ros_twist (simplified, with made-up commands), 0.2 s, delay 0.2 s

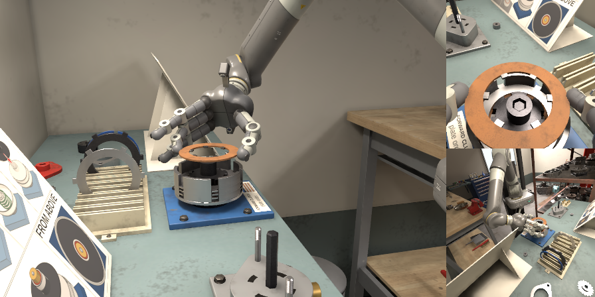R 568 -73 116, 14 89 -43, 99 -15 0, 108, tips 0 -70 176, 30 99 175, 0 62 178, -30 98 175. Base. Camera 424 640 332, 16 -95 -29, -99 -16 -2

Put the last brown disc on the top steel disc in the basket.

twist: {linear: {x: 0.000, y: 0.000, z: -0.004}, angular: {x: 0.00, y: 0.00, z: 0.00}}
gripper: {position: 0.094}
thumb: {thumb_x: 0.000, thumb_y: 0.000, thumb_z: 0.000}
index: {index_x: 0.000, index_y: 0.000, index_z: 0.000}
middle: {middle_x: 0.000, middle_y: 0.000, middle_z: 0.000}
ring: {ring_x: 0.000, ring_y: 0.000, ring_z: 0.000}
cmd_vel: {linear: {x: 0.000, y: 0.000}, angular: {z: 0.00}}
